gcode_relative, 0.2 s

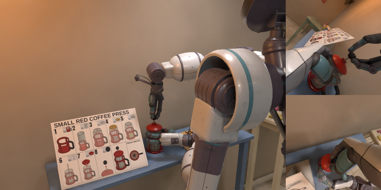R 637 239 206, -27 23 -93, 74 -57 -36, 18, tips 22 39 153, 33 76 154, 9 79 154. L 623 236 107, 93 34 -13, 35 -94 1, 81, tips 21 -9 153, 29 -107 155, 5 -112 155. Base. Camera -525 583 699, 93 -23 -29, -25 -97 -3

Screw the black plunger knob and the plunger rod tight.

T1 G91 G1 X-0.4 Y-1.9 Z2.9 A-0.3 B-0.1 C-2.7 S5.4
T1 M100 (thumb) -1.0 -19.1 6.0
T1 M100 (index) 1.0 7.1 2.0
T1 M100 (middle) 0.9 11.0 4.0
T2 G91 G1 X0.0 Y0.0 Z0.0 A0.0 B0.0 C0.0 S66.2
